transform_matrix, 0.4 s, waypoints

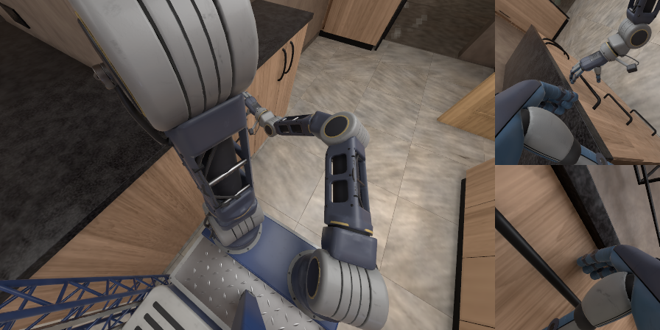R 682 443 87, 25 77 -59, 18 56 81, 81, tips 13 -10 103, 18 89 104, 3 90 105, -11 90 102. L 405 427 283, 0 0 -100, -100 0 0, 81, tips 13 10 103, 18 -89 104, 3 -89 105, -11 -90 102. Camera 118 38 689, 42 28 -86, 55 -83 0
right matrix: -0.950 0.183 0.252 0.682 0.311 0.557 0.770 0.443 0.001 0.810 -0.586 0.087; gripper: 0.081; thumb: 0.013 -0.010 0.103; index: 0.018 0.089 0.104; middle: 0.003 0.090 0.105; ring: -0.011 0.090 0.102
left matrix: 0.000 -1.000 -0.002 0.405 -1.000 0.000 0.000 0.427 0.000 0.002 -1.000 0.283; gripper: 0.081; thumb: 0.013 0.010 0.103; index: 0.018 -0.089 0.104; middle: 0.003 -0.089 0.105; ring: -0.011 -0.090 0.102

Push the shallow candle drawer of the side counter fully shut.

right matrix: -0.950 0.182 0.253 0.682 0.311 0.560 0.768 0.452 -0.002 0.808 -0.589 0.088; index: 0.018 0.084 0.105
left matrix: 0.000 -1.000 -0.001 0.405 -1.000 0.000 0.000 0.427 0.000 0.001 -1.000 0.283
